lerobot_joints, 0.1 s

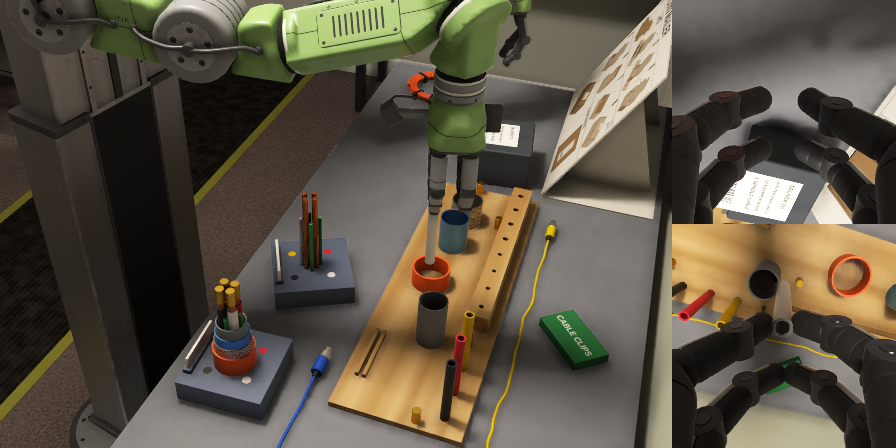R joints -23 6 64 36 49 -133 -47, 538 -6 1036, 1 0 -100, -49 87 -1, 9, tips 18 -13 147, 18 12 147, -18 7 146, -18 -7 146. L joints 54 37 -28 100 124 143 -76, 354 575 957, 0 -1 -100, 82 58 0, 15, tips 18 16 147, 18 -15 147, -18 -15 147, -18 15 147. Torso joints 845. Base. Camera 871 -772 1626, -44 66 -61, 83 55 0
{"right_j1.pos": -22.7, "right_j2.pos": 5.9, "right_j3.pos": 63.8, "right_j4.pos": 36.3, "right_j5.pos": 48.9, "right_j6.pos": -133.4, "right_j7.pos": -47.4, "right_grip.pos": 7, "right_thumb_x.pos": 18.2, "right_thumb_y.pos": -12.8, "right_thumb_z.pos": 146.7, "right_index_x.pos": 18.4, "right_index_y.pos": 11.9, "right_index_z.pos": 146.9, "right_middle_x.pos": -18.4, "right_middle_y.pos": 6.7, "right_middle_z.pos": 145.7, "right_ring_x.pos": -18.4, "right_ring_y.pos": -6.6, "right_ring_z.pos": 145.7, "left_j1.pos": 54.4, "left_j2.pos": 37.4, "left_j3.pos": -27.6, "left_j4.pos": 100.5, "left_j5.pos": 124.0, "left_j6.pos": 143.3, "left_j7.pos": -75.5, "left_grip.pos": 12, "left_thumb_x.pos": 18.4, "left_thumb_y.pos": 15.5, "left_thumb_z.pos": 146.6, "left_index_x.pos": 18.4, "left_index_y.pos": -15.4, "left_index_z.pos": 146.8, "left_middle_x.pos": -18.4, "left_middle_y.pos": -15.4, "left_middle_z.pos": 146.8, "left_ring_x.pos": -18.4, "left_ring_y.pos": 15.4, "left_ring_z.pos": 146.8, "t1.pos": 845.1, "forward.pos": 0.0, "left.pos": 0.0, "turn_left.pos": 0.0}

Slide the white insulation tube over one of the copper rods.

{"right_j1.pos": -24.5, "right_j2.pos": -7.4, "right_j3.pos": 78.2, "right_j4.pos": 37.5, "right_j5.pos": 53.2, "right_j6.pos": -138.9, "right_j7.pos": -32.6, "right_grip.pos": 0, "right_thumb_x.pos": 18.2, "right_thumb_y.pos": -8.6, "right_thumb_z.pos": 145.3, "right_index_x.pos": 18.4, "right_index_y.pos": 6.0, "right_index_z.pos": 144.9, "right_middle_x.pos": -18.4, "right_middle_y.pos": 3.4, "right_middle_z.pos": 144.1, "right_ring_x.pos": -18.4, "right_ring_y.pos": -3.3, "right_ring_z.pos": 144.1, "left_j1.pos": 54.3, "left_j2.pos": 37.4, "left_j3.pos": -27.5, "left_j4.pos": 100.5, "left_j5.pos": 124.1, "left_j6.pos": 143.2, "left_j7.pos": -75.4, "left_grip.pos": 12, "left_thumb_x.pos": 18.4, "left_thumb_y.pos": 16.2, "left_thumb_z.pos": 145.9, "left_index_x.pos": 18.4, "left_index_y.pos": -15.7, "left_index_z.pos": 146.9, "left_middle_x.pos": -18.4, "left_middle_y.pos": -15.7, "left_middle_z.pos": 146.9, "left_ring_x.pos": -18.4, "left_ring_y.pos": 15.7, "left_ring_z.pos": 146.9, "t1.pos": 845.1, "forward.pos": 0.1, "left.pos": 0.1, "turn_left.pos": 0.0}
